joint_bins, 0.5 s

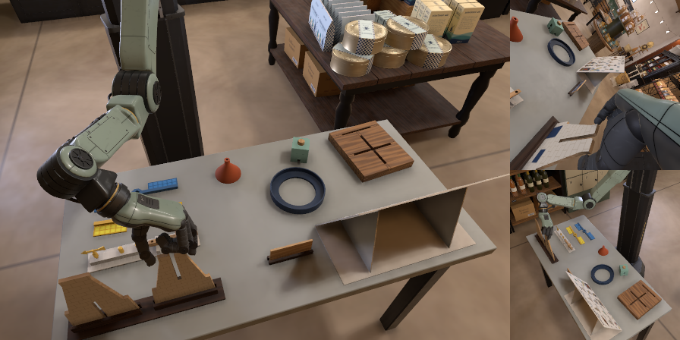R joints 34 39 71 42 -101 -104, 685 -239 232, 33 -9 -94, 25 97 0, 42, tips 20 14 149, 20 98 150, 8 53 90, -13 48 80. Torso joints 714. Camera 1079 -274 876, -58 35 -74, 51 86 0

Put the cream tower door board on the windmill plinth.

128 128 128 128 128 128 41 128 136 127 128 118 127 128 128 127 128 128 127 128
